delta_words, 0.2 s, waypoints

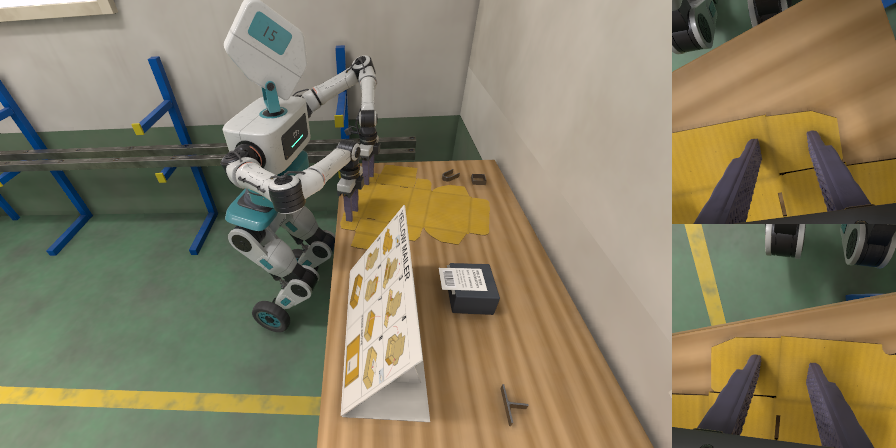R 4 805 990, 1 100 0, 38 0 93, 50. L 81 805 1215, 0 100 -1, 37 1 93, 50. Base. Camera 820, -4 65 76, 100 7 0

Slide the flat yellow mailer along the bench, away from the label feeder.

R left 14 down 4 away 20 cw 3 tipleft 1 close 1 L right 2 down 4 away 16 cw 3 open 1 B500500500
